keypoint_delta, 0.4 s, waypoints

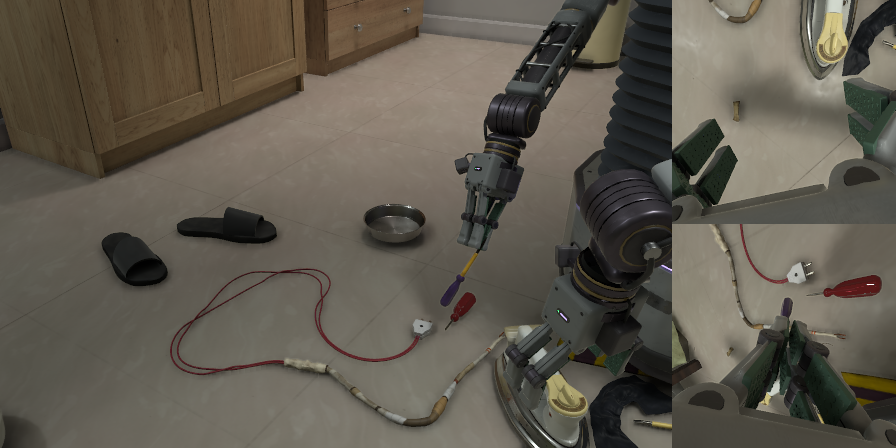R 234 567 952, -33 83 -46, 81 50 32, 4. L 253 512 542, -7 98 16, 91 0 41, 112. Camera 756, -1 49 87, 100 2 0

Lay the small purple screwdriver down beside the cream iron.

R500505498507496490493495495 L500500500
